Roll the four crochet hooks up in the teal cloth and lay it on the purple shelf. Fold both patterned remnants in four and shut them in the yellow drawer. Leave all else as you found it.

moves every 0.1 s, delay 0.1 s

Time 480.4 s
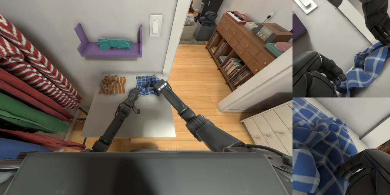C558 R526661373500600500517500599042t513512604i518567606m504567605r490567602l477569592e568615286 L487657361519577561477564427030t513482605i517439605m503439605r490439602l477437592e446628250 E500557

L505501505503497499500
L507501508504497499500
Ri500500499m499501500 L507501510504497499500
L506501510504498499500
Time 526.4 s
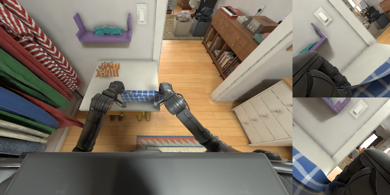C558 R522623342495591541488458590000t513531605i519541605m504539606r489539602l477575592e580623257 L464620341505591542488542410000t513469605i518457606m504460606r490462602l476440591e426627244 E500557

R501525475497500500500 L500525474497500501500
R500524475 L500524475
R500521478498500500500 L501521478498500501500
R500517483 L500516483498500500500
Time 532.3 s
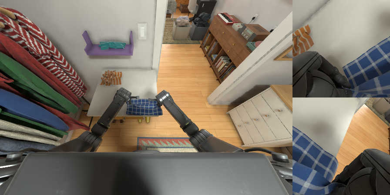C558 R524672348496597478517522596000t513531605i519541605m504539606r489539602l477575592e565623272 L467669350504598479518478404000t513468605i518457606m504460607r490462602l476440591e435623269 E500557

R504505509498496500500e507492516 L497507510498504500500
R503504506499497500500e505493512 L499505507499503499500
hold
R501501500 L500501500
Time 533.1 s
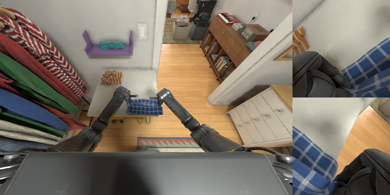C558 R525674351497597476513524596000t513531605i519541605m504539606r489539602l477575592e566620276 L466671353504597477514476404000t513468605i518457606m504460607r490462602l476440591e435622271 E500557

R501507506504497500500 L501508506504503501500
R500512511507495499500 L502513511507505501500
R500516514509494499500 L502517514509506501500
R500518516511493499500 L502521516511507501500
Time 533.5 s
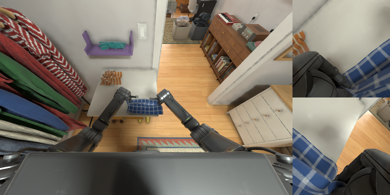C558 R525676353499598481509519598000t513531605i519541605m504539606r489539602l477575592e566620276 L466674355502598482511481402000t513468605i518457606m504460607r490462602l476440591e436622272 E500557

R501520515512492500500 L501522516512507501500
R501521512514492500500 L501524513514508500500
R500522508514492500500 L501525510515508500500
R500519505513493500500 L501523506513507500500
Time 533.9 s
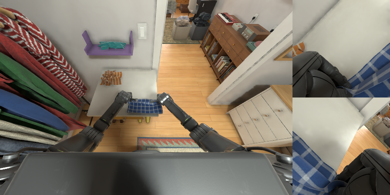C558 R525683359500600495500505600000t513531605i519541605m504539606r489539602l477575592e565620276 L466681361500600496502496400000t513468605i518457606m504460607r490462602l476440591e436622272 E500557

R500514503510495500500 L500519504510506500500
R500509502506497500500 L500512502
L500506501503502500500
L501502500
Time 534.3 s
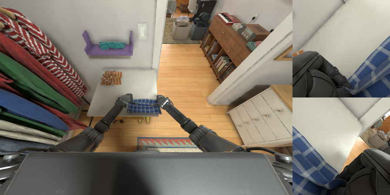C558 R525687361500600506494494600000t513531605i519541605m504539606r489539602l477575592e565621275 L466687364500600506495506400000t513468605i518457606m504460607r490462602l476440591e437622272 E500557

R501501499501500500500
hold
hold
hold
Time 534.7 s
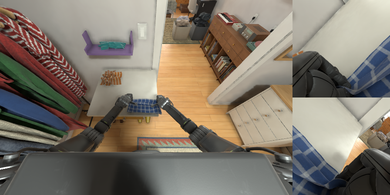C558 R525688361500600507494493600000t513531605i519541605m504539606r489539602l477575592e565621274 L466687364500600507495507400000t514467605i518457606m504460606r490462602l476440591e437622272 E500557

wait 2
R500501500t501512496i498493497m500497498r500501500l500499500 L500501500t500487496i499507498m500504498r500499500
R500501502t500503498i499503500m499506499r499508501l500493501 L501501501t500497498i499498500m499495499r499493500
R500500503t500493500i500513501m499515500r499516500l500488500 L501500503501500500500t499508500i500487501m499487500r499484501
R500500505t500490500i500516500m500520501r499516500l500488499 L501500505t499512500i500485500m500484499r499483500
R499500505501500501500t500489500i500511499m500513500r499512500l501494499 L501500505t499513500i500485499m500486499r500488500
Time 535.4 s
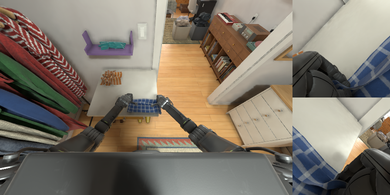C558 R525688362500600507494493600012t512527604i518550606m503552606r489551602l477562593e564621275 L466687365500600508495508400012t513473605i518447606m503449606r489448603l476440591e438622272 E500557

R499500506t500494500i500508499r501507500l500500499 L501500505501500500500t500507500i500494499m500493499r501493499
R500500506501500500500l500499499 L501500505i500499500r501497500
R500500506501500500500i500502500 L501500506i500502500
R500500506l500499500 L501500506501500500500
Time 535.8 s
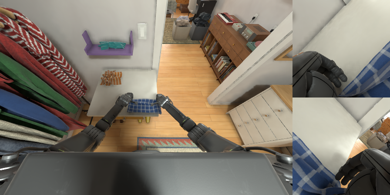C558 R525687364500600508494492600024t512521604i518557605m503558605r489558602l477560592e563621276 L466687367500600508495508400025t512479605i518441606m503442605r489442602l476440591e438622274 E500557

R499501506501500500500 L501500506
R498500507 L502500506501500500500
R498500508501500500500 L502500507
R499500508501500500500 L502500508502500500500
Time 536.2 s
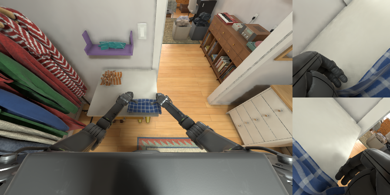C558 R524687367500600509494491599024t512521604i518558605m503558605r490558602l477560592e562620278 L467687369500600509495509401025t513480605i518443605m503442605r489442602l476440591e439621276 E500557

R499501508501500500500 L502500508
R498501508 L503501507
R498500508501500500500 L504500507
R497500508 L505500506
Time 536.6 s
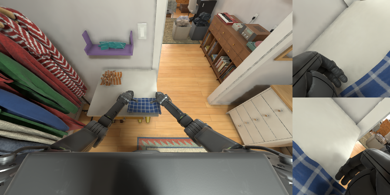C558 R523687370500600510494490599024t512521604i518558605m503558605r490558602l477560592e559619281 L467687372500599511495511401025t513480605i518443605m503442605r489442602l476440591e441619278 E500557

R497500507 L506500505
R498500506 L506500504
R498500505 L504500504
L503500502
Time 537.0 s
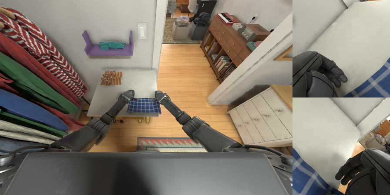C558 R522687372500600510494490599024t512520604i518558605m503558605r490558602l477560592e557617283 L469687374500599511495511401025t513480605i518443605m503442605r489442602l476440591e443618281 E500557

hold
hold
hold
R503492499502497500500t500494500i500506500m500506500r500506500l500506500 L498494499502502500500t500505500i500494500m500495500r500495500l501494500
R506483499504494501500t500489500i500511500m500511500r500511500l501509500 L494487499503505499500t500507500i500492500m500492500r500492500l501493500
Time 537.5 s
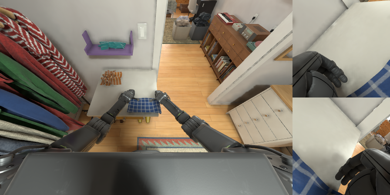C558 R522687373500599510494490599025t512520604i518558605m503558605r490558602l477560592e556617284 L470687375500599511495511401025t513480605i518442605m503442605r489442602l476440592e444618281 E500557

R509478497506490501500 L489478499505509499500l500493500
R510479494507487502500l500506500 L485473498507512499500t500504500
R510486491507484503500 L480478497507514498500
R509493490507483504500 L477487496506515497500
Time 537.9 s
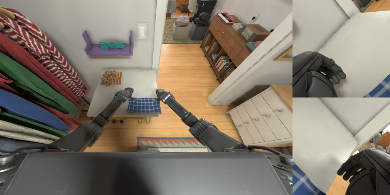C558 R525680373497599517482483597045t512510604i518568605m503568605r490569602l477570592e565618281 L466679375502599517484517403039t512486605i518435605m503434605r489434602l477432592e436619278 E500557

R509497490507483504500 L475493496506515497500
R509499491507483504500 L474496496506515497500
R510499490507483504500 L474497495506516497500
R510499490506483504500 L477496495506516496500
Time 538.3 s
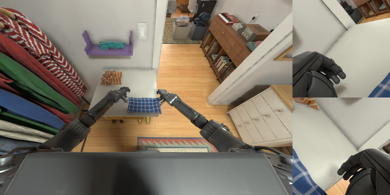C558 R528678369487596524461473588046t512510604i518568605m503569605r490569602l477571592e579615279 L457676373510597524465526410040t512487605i518435605m503434605r489434602l477432592e418613278 E500557

R509499491505486504500 L484496496505514496500e462452531
R508500493504489504500 L483498496504510497500
R507500494504490503500 L482501496502507498500e485442544
R507500494504490503500 L473500497503506499500e495444542
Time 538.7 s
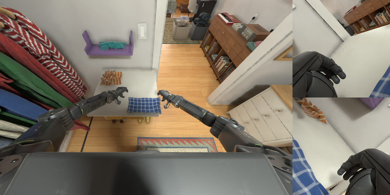C558 R530678367480594527451467580046t512510604i518568605m503569605r490569602l477571592e586610282 L453675373517595527454532417040t512487605i518435605m503434605r489434602l477432592e409601286 E500557

R507499493505488503500 L469496498504509499500e501456533
R509499491506486504500 L467494497505512499500
R510499490506484504500 L470495495505515498500
R510499490506484504500 L475497494504515498500
